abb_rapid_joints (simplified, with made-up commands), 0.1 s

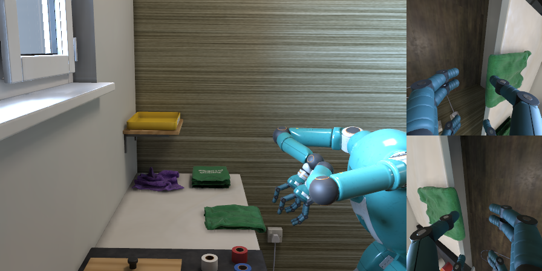R joints 105 49 -84 138 -132 95 114, 429 -67 50, 57 1 -82, -82 0 -57, 54, tips 0 -36 145, 12 35 147, -12 35 147. L joints 100 46 -79 137 -133 100 110, 429 56 50, 57 -1 -82, 82 0 57, 56, tips 0 37 145, 12 -36 147, -12 -36 147. Torso joints 401. Base. Camera 778 1555 702, 0 -98 -21, -100 0 1
T_ROB_R: MoveAbsJ [104.6,48.7,-84.4,138.0,-132.3,95.4,113.9], v10, fine, tool0;
T_ROB_R: g_MoveTo 54.0;
T_ROB_R: Set_thumb [0.0,-36.1,145.4];
T_ROB_R: Set_index [11.5,35.0,146.6];
T_ROB_R: Set_middle [-11.5,35.1,146.5];
T_ROB_L: MoveAbsJ [99.7,45.9,-78.9,136.5,-133.5,99.8,110.4], v10, fine, tool0;
T_ROB_L: g_MoveTo 55.5;
T_ROB_L: Set_thumb [0.0,36.9,145.3];
T_ROB_L: Set_index [11.5,-35.7,146.8];
T_ROB_L: Set_middle [-11.5,-35.7,146.8];
Set_torso [400.7];
Set_base [0.0,0.0,0.0];

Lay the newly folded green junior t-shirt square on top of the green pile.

T_ROB_R: MoveAbsJ [103.6,47.3,-87.9,138.4,-140.3,97.5,115.9], v150, fine, tool0;
T_ROB_R: g_MoveTo 54.6;
T_ROB_R: Set_thumb [0.0,-36.4,145.5];
T_ROB_R: Set_index [11.5,35.2,146.7];
T_ROB_R: Set_middle [-11.5,35.4,146.6];
T_ROB_L: MoveAbsJ [99.5,44.9,-83.1,137.0,-141.0,100.9,112.5], v200, fine, tool0;
T_ROB_L: g_MoveTo 55.4;
T_ROB_L: Set_thumb [0.0,37.7,145.6];
T_ROB_L: Set_index [11.5,-36.1,146.8];
T_ROB_L: Set_middle [-11.5,-36.0,146.8];
Set_base [0.2,0.0,0.0];
